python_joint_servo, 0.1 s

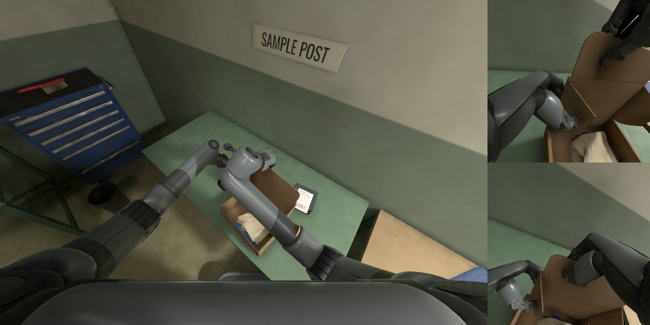R joints 14 3 -43 103 -34 -104 92, 519 -67 312, 23 3 -97, 60 -79 11, 0, tips 17 38 123, 24 51 124, 6 53 124, -13 54 121. L joints 33 18 -32 65 92 -66 -14, 530 -28 201, -59 -55 -60, -70 72 3, 41, tips 15 -19 123, 26 -76 125, 6 -76 124, -15 -77 121. Torso joints 888. Base. Head 0 52. Camera 125 0 835, 61 0 -79, 0 -100 0
right.servo_j([0.243, 0.051, -0.755, 1.798, -0.599, -1.819, 1.608])
right.gripper.move(0.000)
right.move_thumb(0.017, 0.038, 0.123)
right.move_index(0.024, 0.051, 0.124)
right.move_middle(0.006, 0.053, 0.124)
right.move_ring(-0.013, 0.054, 0.121)
left.servo_j([0.584, 0.307, -0.557, 1.126, 1.608, -1.153, -0.249])
left.gripper.move(0.041)
left.move_thumb(0.015, -0.019, 0.123)
left.move_index(0.026, -0.076, 0.125)
left.move_middle(0.006, -0.076, 0.124)
left.move_ring(-0.015, -0.077, 0.121)
torso.move(0.888)
base.move(0.000, 0.000, 0.000)
head.move(0.001, 0.909)

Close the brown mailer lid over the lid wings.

right.servo_j([0.245, 0.048, -0.755, 1.796, -0.601, -1.823, 1.610])
right.move_thumb(0.023, 0.057, 0.115)
right.move_index(0.023, 0.041, 0.120)
right.move_middle(0.006, 0.049, 0.121)
right.move_ring(-0.012, 0.046, 0.118)
left.servo_j([0.576, 0.306, -0.561, 1.139, 1.602, -1.144, -0.229])
left.gripper.move(0.034)
left.move_thumb(0.017, -0.026, 0.123)
left.move_index(0.026, -0.071, 0.125)
left.move_middle(0.006, -0.075, 0.124)
left.move_ring(-0.014, -0.071, 0.121)
